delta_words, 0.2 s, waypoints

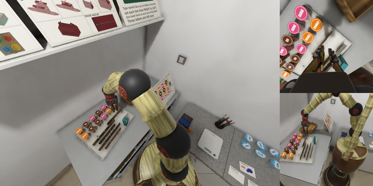R -230 772 464, 0 100 1, 99 0 14, 15. Base. Camera 1747, 0 75 66, 100 0 0

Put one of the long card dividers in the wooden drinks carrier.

R left 26 down 4 near 42 tipnear 1 cw 10 B500500500
